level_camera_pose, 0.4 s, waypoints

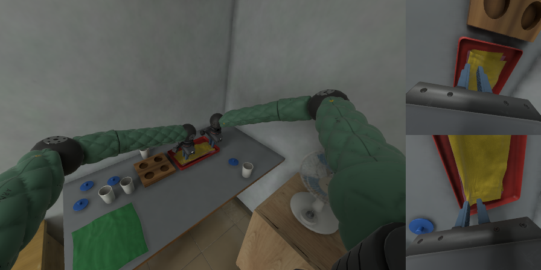R 58 675 830, -12 98 18, -57 -22 79, 17. L -104 675 715, -13 98 18, -57 -22 79, 17. Base. Camera 743, 0 59 81, 100 0 0
R514669458488598518443478579017 L474669429487598518443478579017 B500500500

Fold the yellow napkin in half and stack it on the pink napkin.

R514668458491599514442483580017 L474668429490598514443482580017
